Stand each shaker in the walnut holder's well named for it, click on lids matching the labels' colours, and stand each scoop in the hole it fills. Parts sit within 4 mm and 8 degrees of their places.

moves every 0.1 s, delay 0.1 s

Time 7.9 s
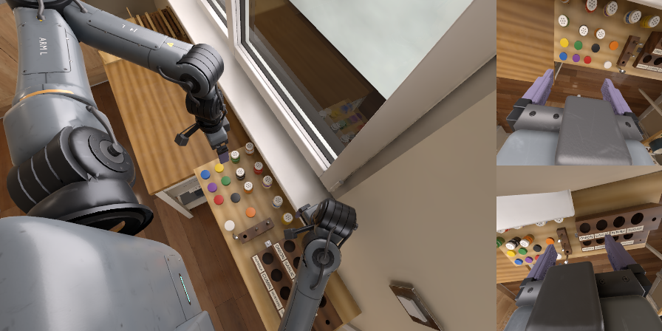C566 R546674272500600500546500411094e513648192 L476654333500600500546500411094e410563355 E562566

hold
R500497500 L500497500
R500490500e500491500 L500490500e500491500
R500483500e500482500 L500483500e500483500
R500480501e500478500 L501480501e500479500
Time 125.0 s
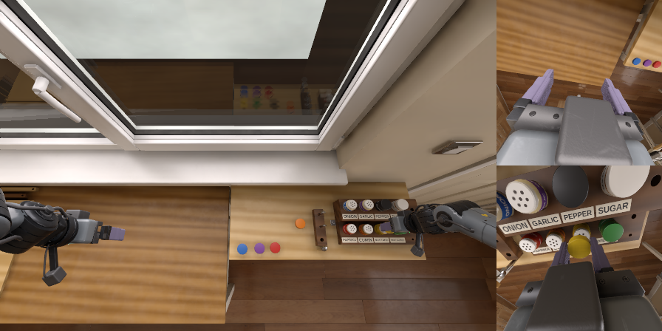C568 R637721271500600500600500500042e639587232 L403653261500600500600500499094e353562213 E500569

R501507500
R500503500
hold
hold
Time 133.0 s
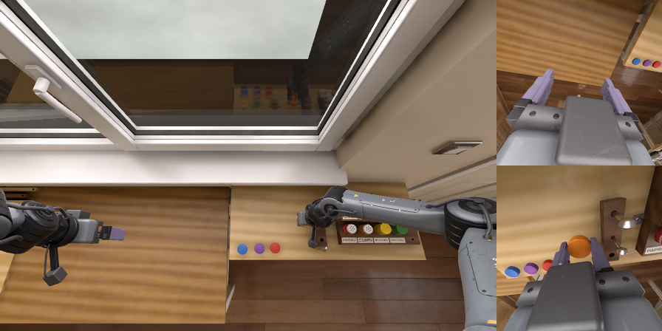C568 R559725277500600500600500500042e616604259 L403654261500600500600500499094e353562213 E500569

R554482494
R558493494e532478472
R558498493e526480473
R559499494e523481473
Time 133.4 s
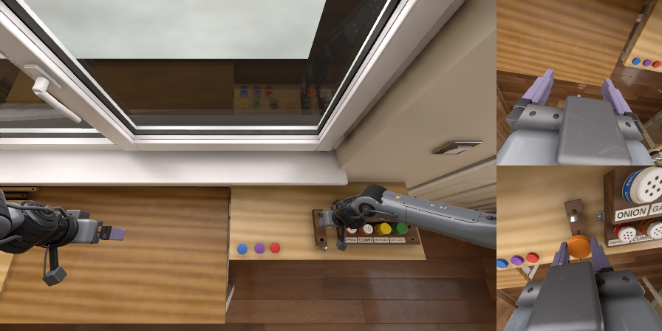C568 R583718275500600500600500500042e630594247 L403653261500600500600500499094e353562213 E500569

R559500494
R558502494
R552506494
R545510495
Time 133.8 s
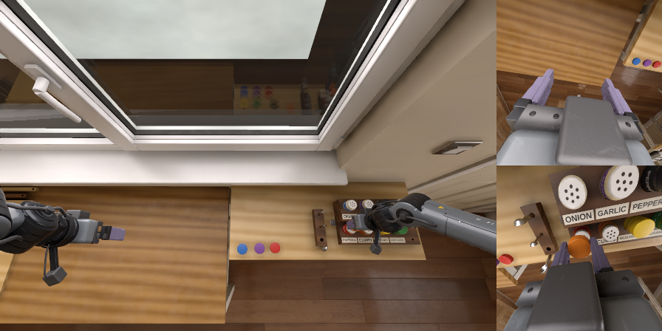C568 R609719272500600500600500500042e637589236 L403654261500600500600500499094e353562213 E500569

R530512497
R516512498
R505509500
R502506499
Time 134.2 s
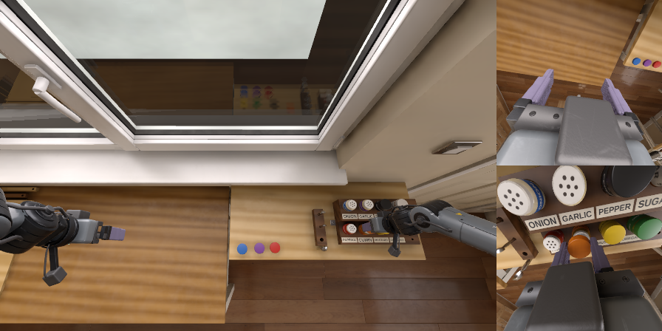C568 R621724270500600500600500500042e637590235 L403654261500600500600500499094e353562213 E500569

R500503500
hold
hold
hold
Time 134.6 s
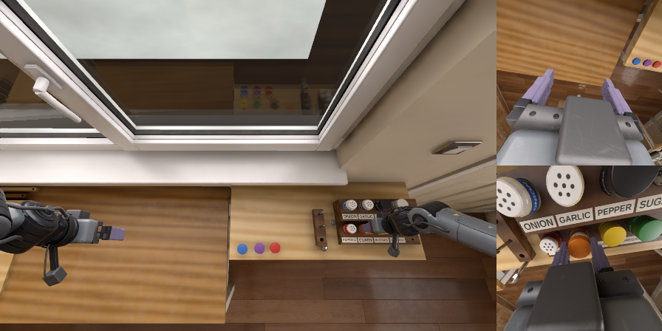C568 R621725270500600500600500500042e637591236 L403654261500600500600500499094e353562213 E500569

R500505500
R500510500
R500513500
R500514500e493508509
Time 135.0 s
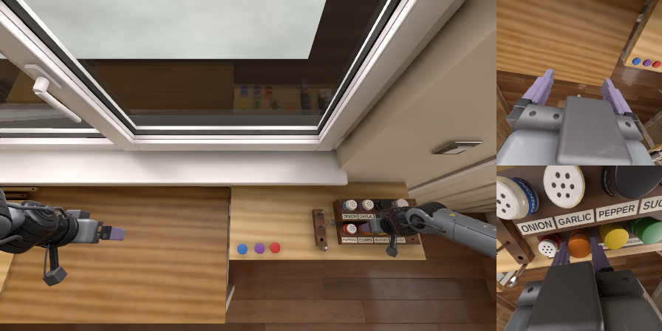C568 R621729270500600500600500500042e635593237 L403654261500600500600500499094e353562213 E500569

R499512500
R500509500
R500510499
hold
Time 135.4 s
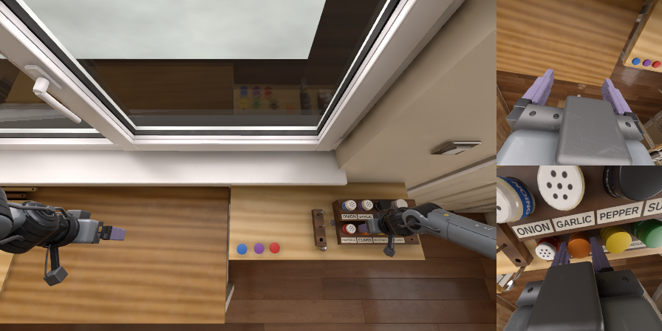C568 R621731270499600500600501500042e634594239 L403654261500600500600500499094e353563213 E500569

hold
R499502499
R499496499
R500491500
R500489500
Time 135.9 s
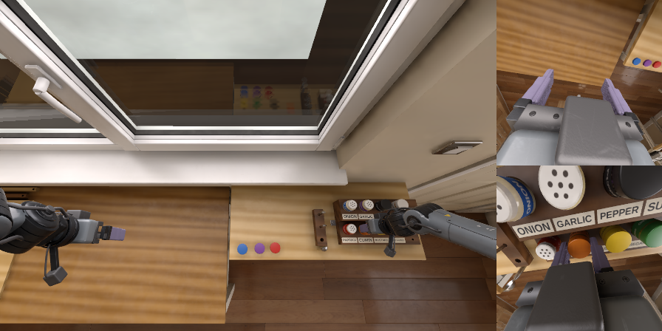C568 R621730270500600500600500500041e635594238 L403654261500600500600500499094e353562213 E500569

R500493500
hold
hold
R500504499
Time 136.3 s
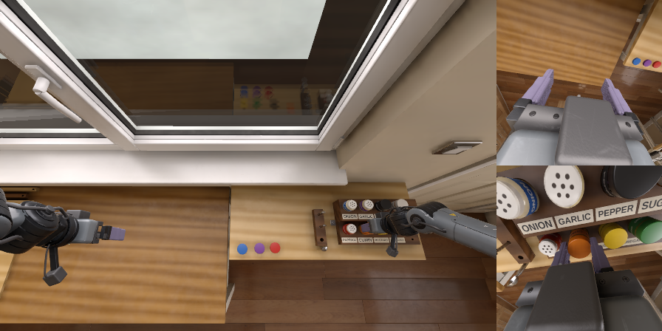C568 R621727270500600500600500500041e636592237 L403654261500600500600500499094e353562213 E500569

R500508499
R500508500
R500506500500501500510
hold
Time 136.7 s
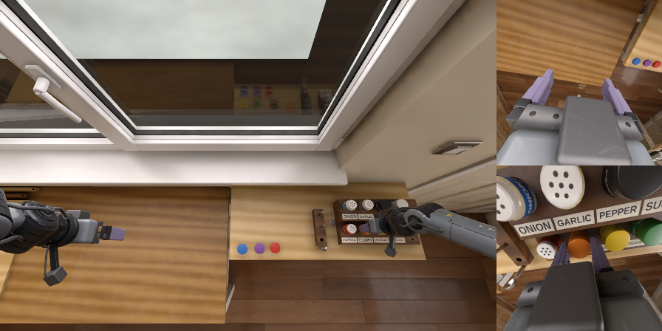C568 R621730270500600500600500500041e635594238 L403654261500600500600500499094e353562213 E500569

hold
hold
hold
hold
R492485499
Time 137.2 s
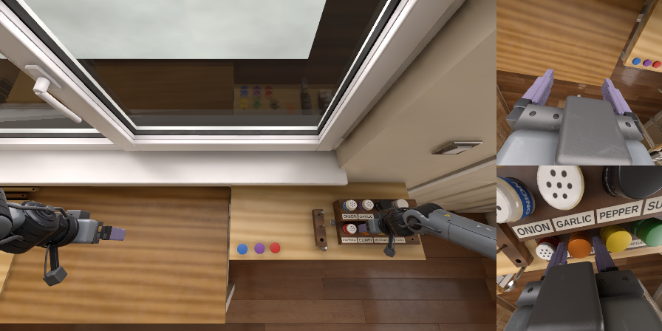C568 R621731270500600500600500499051e635594238 L403654261500600500600500499094e353562213 E500569

R481471497500500500505
R465474495
R448485493e498497508
R439496491
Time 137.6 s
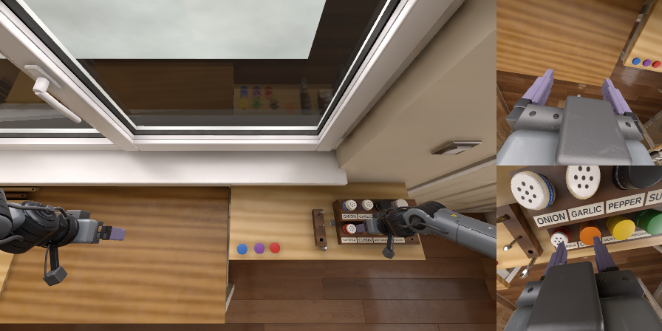C568 R609721269500600500600500499056e637590237 L403654261500600500600500499094e353562213 E500569

R439502492
R439504490
R438504491e477521526
R439505491
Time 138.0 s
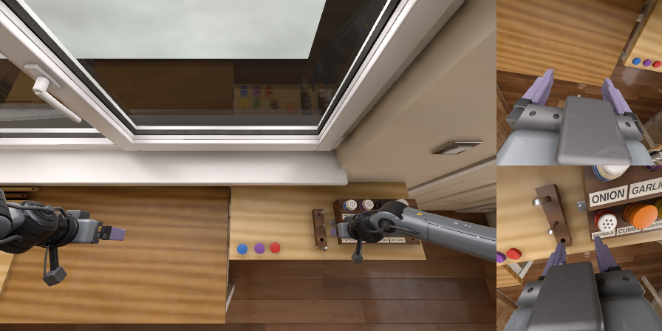C568 R585721265500600500600500499056e632595244 L403654261500600500600500499094e353562213 E500569

R439505491
R439505491e464526526
R438504492
R438504492
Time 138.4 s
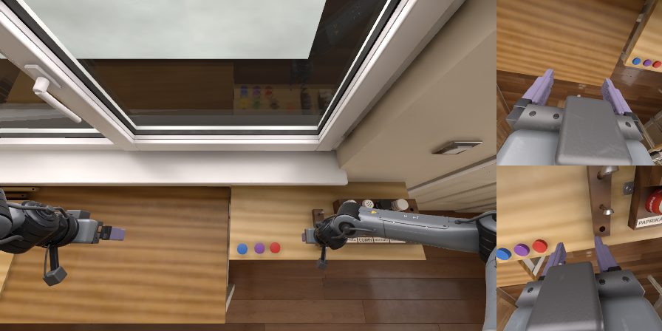C568 R554723261500600500600500499056e613610258 L403654261500600500600500499094e353562213 E500569

R439505490e452527518
R439505491e448525516
R439504492e446524511
R439504491e447525503
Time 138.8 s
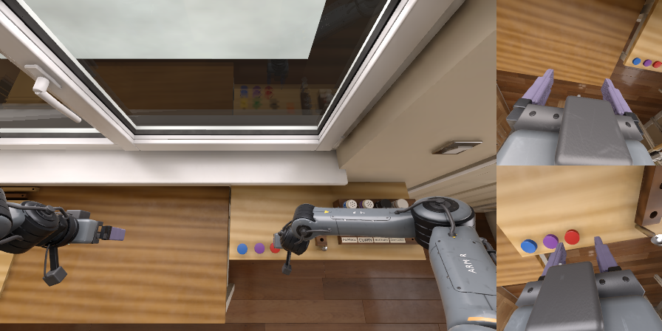C568 R527725257500600500600500499056e591621265 L403654261500600500600500499094e353562213 E500569

R440505491e450531488
R443509492e454532480
R451513492e458527478
R467515495500499500500e470517484
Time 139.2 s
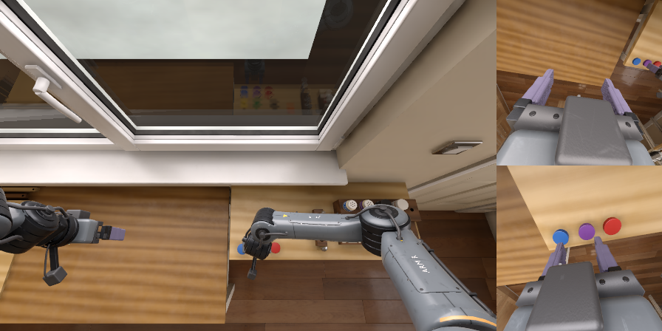C568 R501729254500600500600500499056e570634258 L403654261500600500600500499094e353562213 E500569

R483514497e482507492
R494511500
R498507500
hold
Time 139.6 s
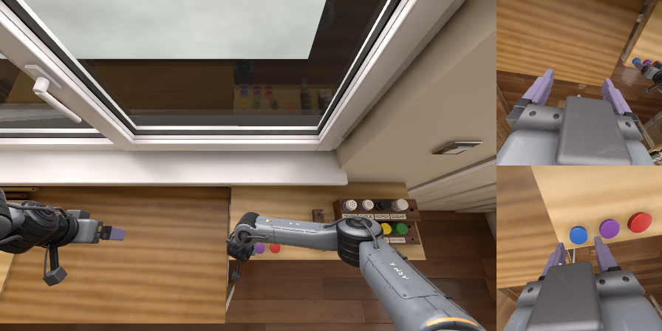C568 R494734253500600500600500500056e564636256 L403654261500600500600500499094e353562213 E500569

hold
R500500500
hold
R500502500
R500514500
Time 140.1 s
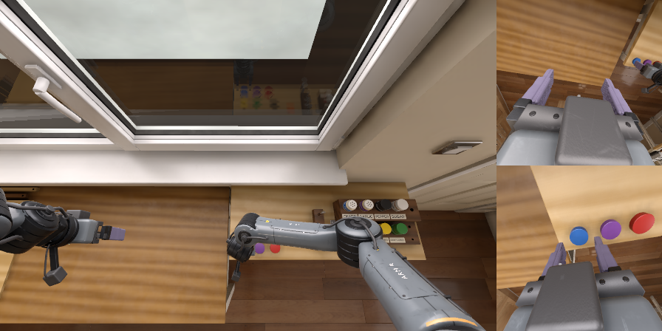C568 R494735253500600500600500500056e564636255 L403654261500600500600500499094e353562213 E500569

R499526499
R499527499
R500521500
R500512500
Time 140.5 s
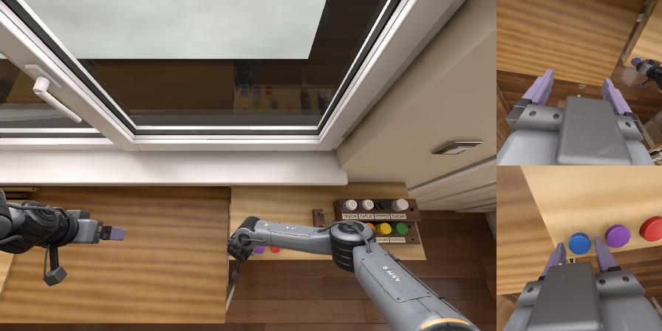C568 R493746252500600500600500500056e560638253 L403654261500600500600500499094e353562213 E500569

hold
hold
R501500501500500500472
hold
hold
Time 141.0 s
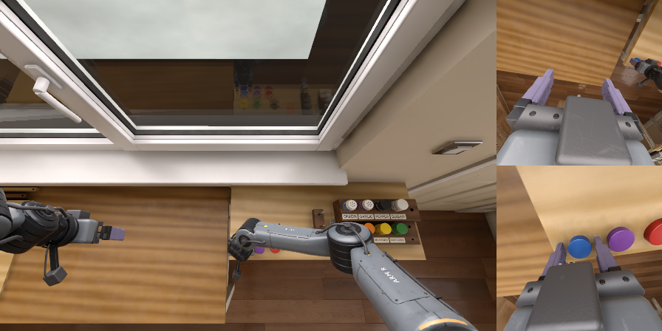C568 R493747252500600500600500500056e560638252 L403654261500600500600500499094e353562213 E500569

hold
hold
hold
hold
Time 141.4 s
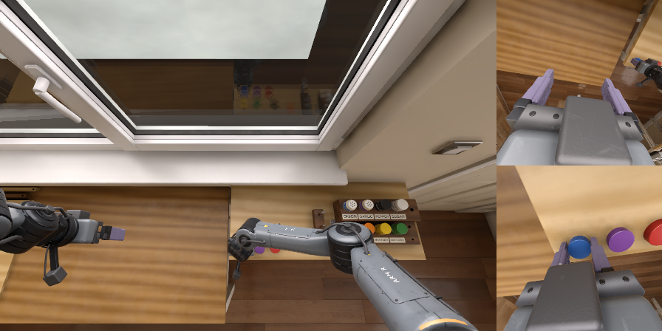C568 R493747252500600500600500500042e560638252 L403654261500600500600500499094e353562213 E500569

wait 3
R510485503e515494508
R523471508e531490514
R540470516e544486513
R550475519e551483510
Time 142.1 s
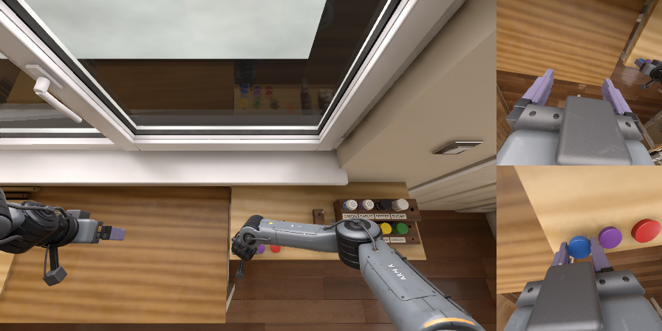C568 R500739255500600500600500500042e572634257 L403654261500600500600500499094e353562213 E500569

R556480521e554480507
R558484522e552477504
R559485522e551475500
R558484521e548473497
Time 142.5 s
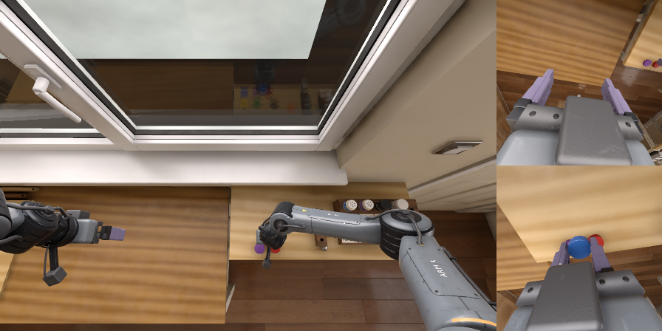C568 R525730264500600500600500500042e596625258 L403654261500600500600500499094e353562213 E500569

R558484521e545472494
R558485522e542472491
R558485522e539472489
R558484522e535472487
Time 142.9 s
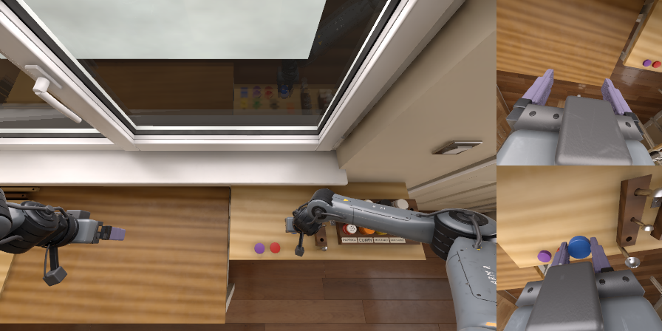C568 R551723274500600500600500500042e615612254 L403654261500600500600500499094e353562213 E500569

R558484522e531472486
R557485521e527474486
R558485521e523476486
R558485522e520478486
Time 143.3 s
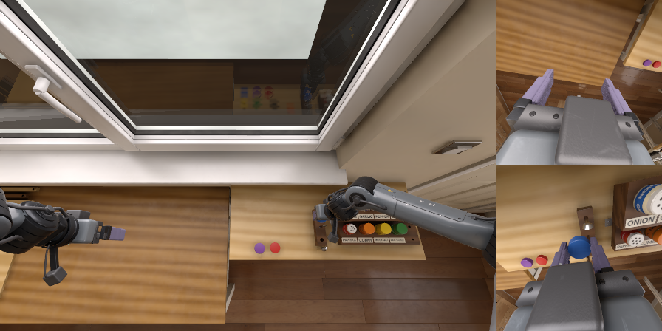C568 R577716283500600500600500500042e627600248 L403654261500600500600500499094e353562213 E500569

R555489521e515482489
R550494519
R536502513
R521508508
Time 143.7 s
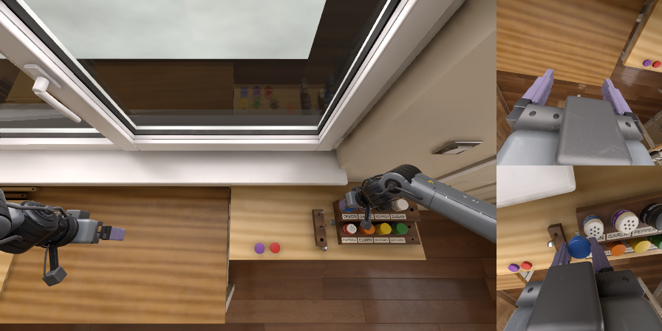C568 R600712292500600500600500500042e632595244 L403654261500600500600500499094e353562213 E500569

R509510504
R503507502
R501503500
hold
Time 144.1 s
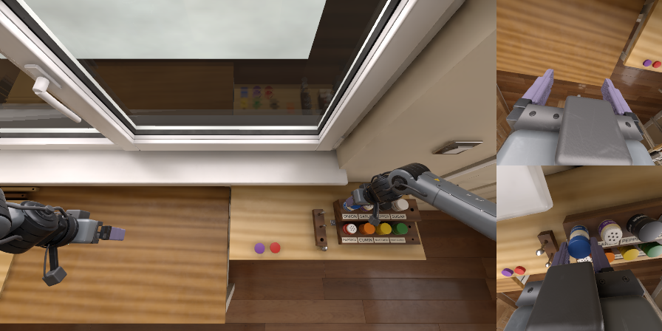C568 R604715293500600500600500500042e631596245 L403653261500600500600500499094e353562213 E500569

R500500500500501500500
R500500500
hold
R500501500
R500505500
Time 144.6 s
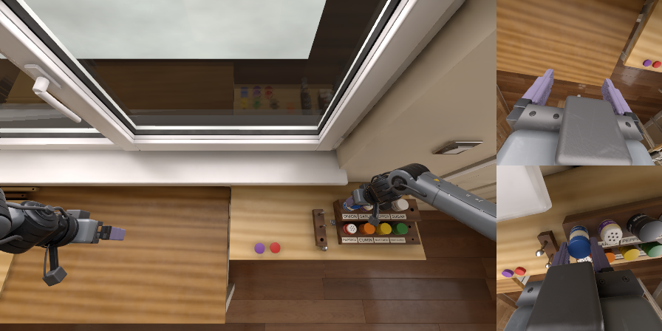C568 R604715293500600500600500499042e631596245 L403654261500600500600500499094e353562213 E500569

R500509500
R500513500
R500514500
R499512499
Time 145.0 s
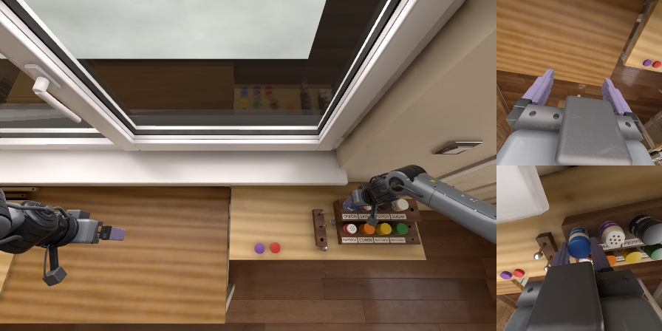C568 R604720293500600499600500499042e629599246 L403654261500600500600500499094e353562213 E500569

R500510499
hold
hold
R499503499
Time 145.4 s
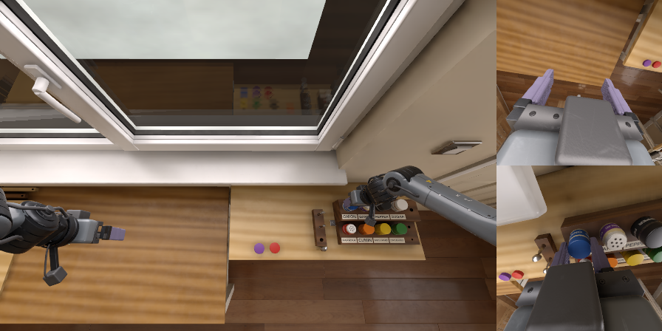C568 R604720294500600499600500499042e628599246 L403654261500600500600500499094e353562213 E500569

R499496499
R500492499
R500490500
R500493500
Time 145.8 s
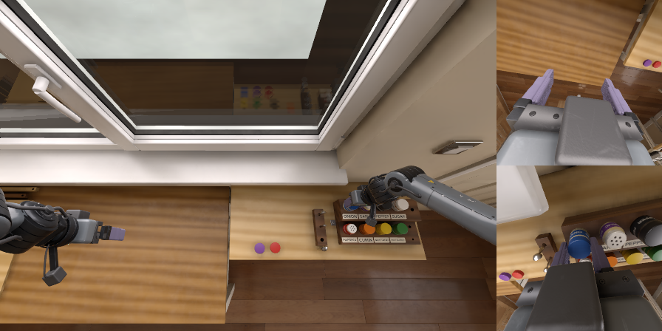C568 R604718293500600500600500499042e630598245 L403653261500600500600500499094e353562213 E500569

hold
R500499500
hold
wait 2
R500504500
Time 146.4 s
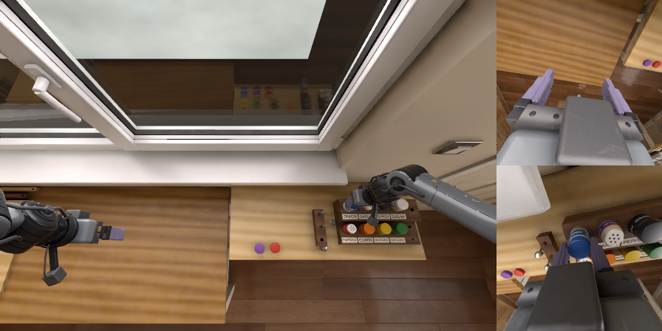C568 R604717293500600500600500499042e630597245 L403653261500600500600500499094e353562213 E500569

R500508500
R499508500
R500506500500499500510
hold
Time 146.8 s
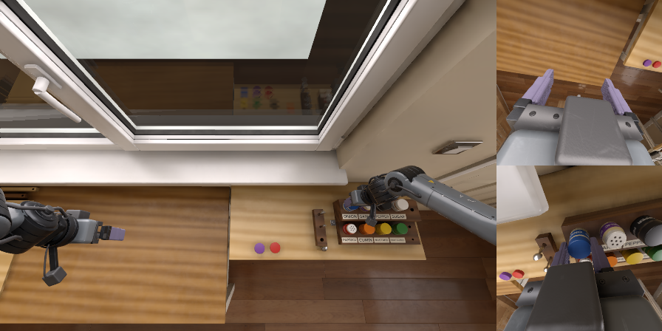C568 R604720293500600500600500499042e629599246 L403653261500600500600500499094e353562213 E500569

R500501500
hold
hold
hold
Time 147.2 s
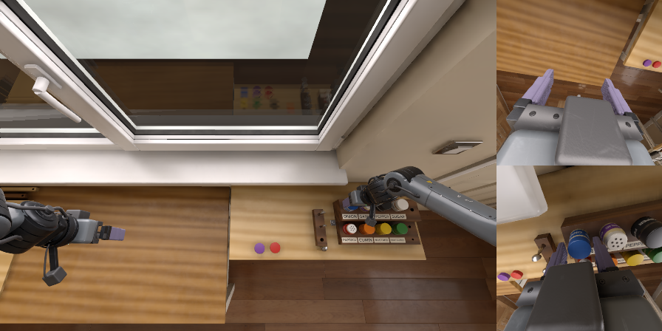C568 R604720293500600500600500500052e629599246 L403654261500600500600500499094e353562213 E500569

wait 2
R492485497e505490499
R482472492500498500505
R467478485500494500500
R451493477500490500500
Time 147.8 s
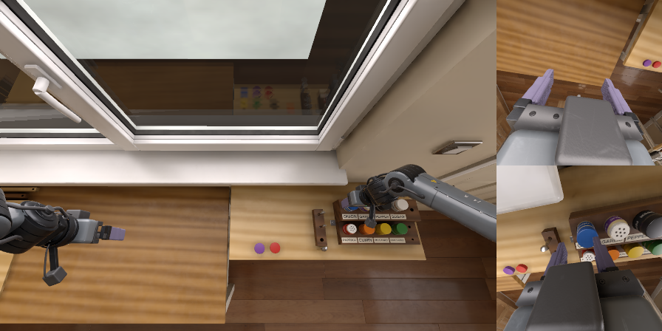C568 R599713291500600500600500502052e631596245 L403654261500600500600500499094e353562213 E500569

R442503475500487500500
R443509475499485500500e483516516
R443512475499482500500e478518519
R443512475500481500500e475521518
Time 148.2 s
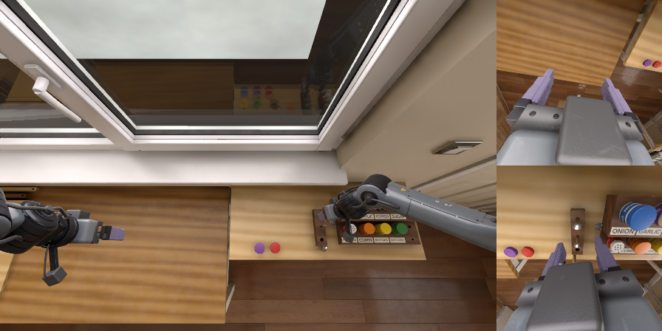C568 R571715279500600500596500527057e624602251 L403654261500600500600500499094e353562213 E500569

R443512474500480500500e472523518
R444512475500480500500e467523519
R443511475500480501500e463523518
R443511475500481500500
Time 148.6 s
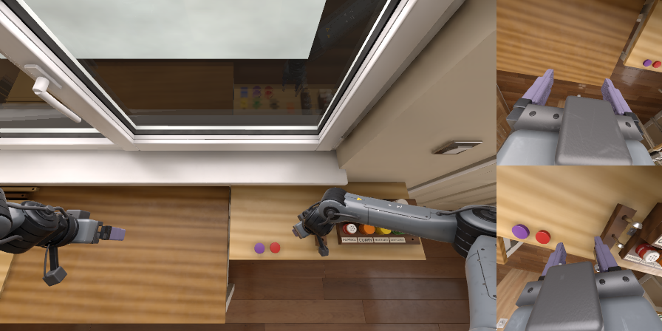C568 R545721268500600500583500555057e610613259 L403654261500600500600500499094e353562213 E500569

R444512475500483500500
R445513475500485500500
R449516477500488500500e451522507
R454519480500491500500
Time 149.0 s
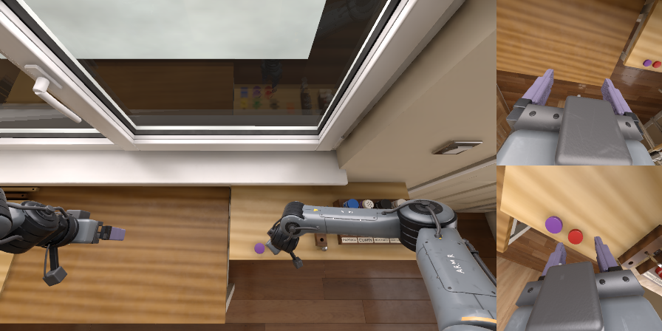C568 R524726258500600500570500571057e594621262 L403654261500600500600500499094e353562213 E500569

R469518486500495500500
R484516492
R495511497
R498507499
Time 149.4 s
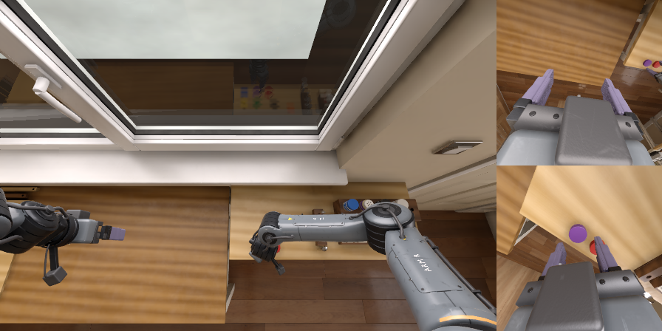C568 R512734253501600500565500576057e578629262 L403654261500600500600500499094e353562213 E500569

hold
hold
hold
hold
R500500500500499500500
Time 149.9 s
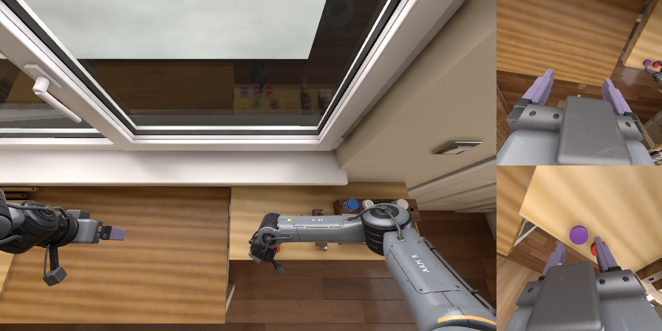C568 R512735253500600500565500576057e578629262 L403654261500600500600500499094e353562213 E500569

R500508500
R499521500
R499527500
R500525500e490506496
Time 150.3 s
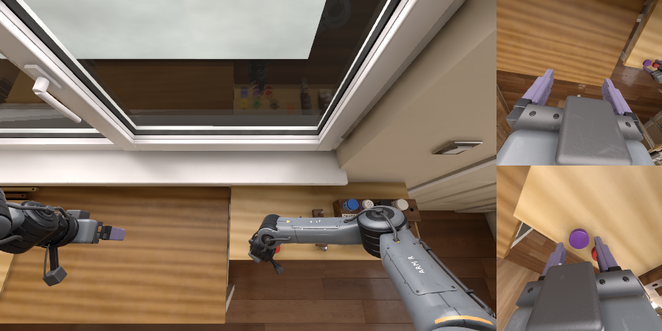C568 R511742253500600500565500576057e576631260 L403654261500600500600500499094e353562213 E500569

R501517500
R500507501
hold
hold
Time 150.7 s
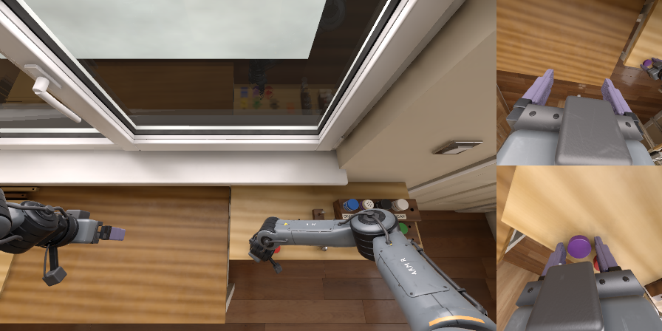C568 R511747253500600500565500576057e573632259 L403654261500600500600500499094e353562213 E500569

R500499500500500500472
hold
hold
hold
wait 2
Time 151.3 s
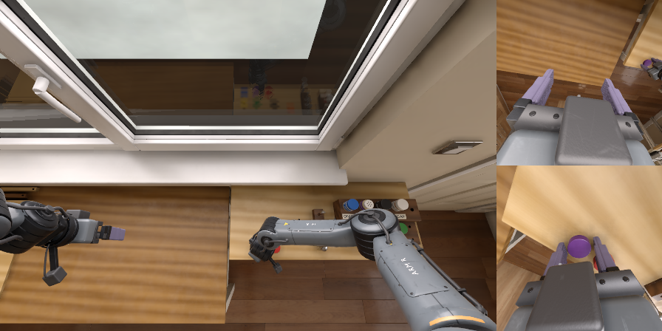C568 R511746253500600500565500576042e574632259 L403654261500600500600500499094e353562213 E500569

hold
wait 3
R505484502
R513469505500501500500
R529466511500504500500e537480509
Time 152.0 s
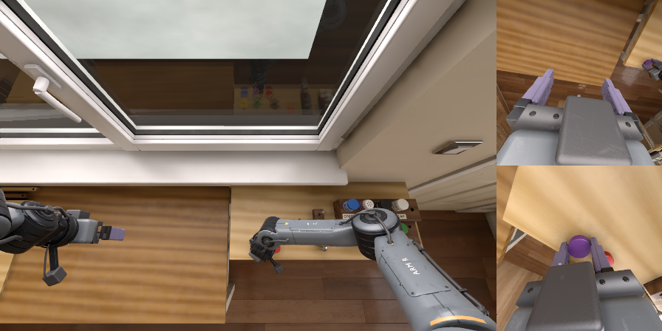C568 R513742253500600500565500576042e579630261 L402653261500600500600500499094e353562213 E500569

R542469516500506500500e545476507
R550476518499508500500e549475501
R553483519499511500500e548476494
R554485520500513500500e546475490
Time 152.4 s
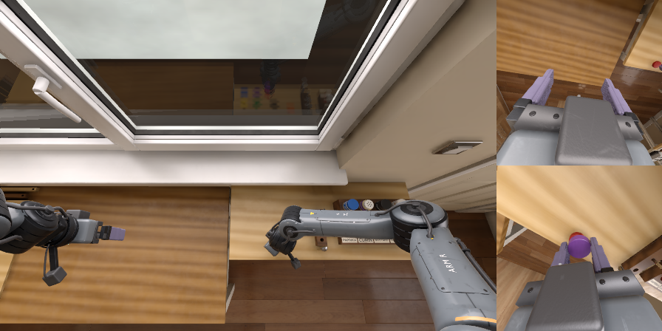C568 R532729260500600500573500569042e600619261 L403654261500600500600500499094e353562213 E500569

R555486521500514500500e544474487
R554487520500515500500e540475485
R554486520500516500500
R554486520500516500500
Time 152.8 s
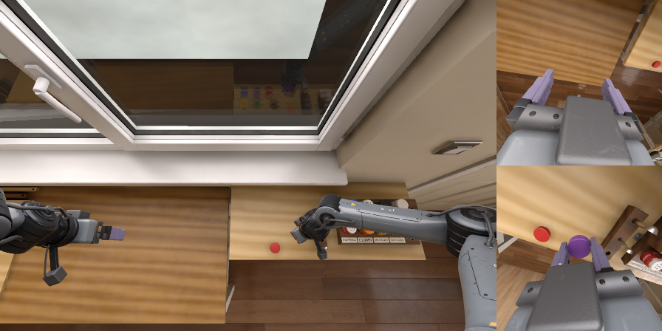C568 R556723269500600500586500551042e618608254 L403654261500600500600500499094e353562213 E500569

R554486521500516500500
R554486520500516500500
R554486520500516500500e521478484
R554487520500515499500e517479487
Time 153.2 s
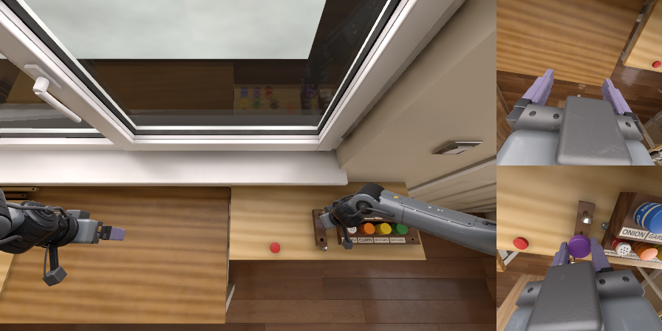C568 R580717278500600500596501528042e630598246 L403654261500600500600500499094e353562213 E500569

R554487521500514499500e514482488
R554487520500513500500e512484489
R553488520500511500500
R549495519500508500500
